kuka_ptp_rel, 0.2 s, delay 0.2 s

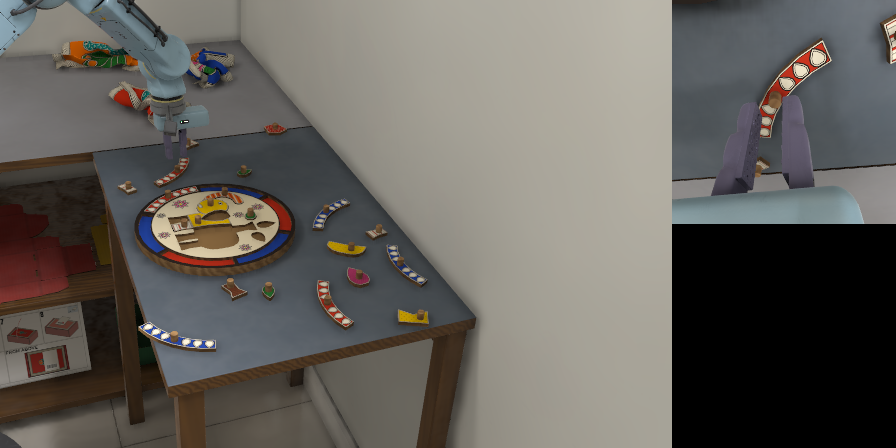R joints -16 45 10 92 -31 54 -71, 580 197 64, 1 -10 -100, -100 -5 0, 18. Torso joints 496. Base. Camera 292 -1278 831, 35 77 -53, 92 -38 6

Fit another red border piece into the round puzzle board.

PTP_REL {A1 0.02, A2 0.83, A3 0.15, A4 -0.11, A5 0.57, A6 -1.29, A7 0.64}
